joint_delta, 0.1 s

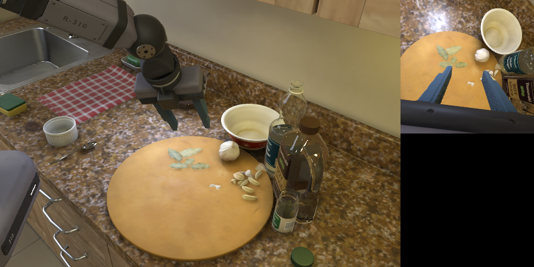R joints -21 11 110 23 38 104, 479 229 183, 27 36 -89, 96 -19 21, 65. Torso joints 869. Camera 470 -424 655, 4 79 -61, 100 -4 1

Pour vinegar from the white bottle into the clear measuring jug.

R487523513541395538500
